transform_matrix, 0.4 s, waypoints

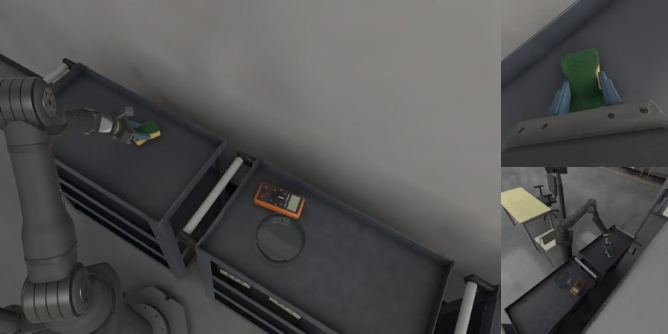R 226 581 25, 64 24 -73, 36 -93 0, 49. Camera 349 -269 1102, 18 49 -85, 97 -25 6
matrix: 0.682 0.357 0.638 0.226 0.262 -0.934 0.242 0.581 0.683 0.002 -0.731 0.025; gripper: 0.049

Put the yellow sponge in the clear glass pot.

matrix: 0.687 0.331 0.647 0.173 0.243 -0.944 0.225 0.566 0.685 0.003 -0.729 0.024; gripper: 0.048
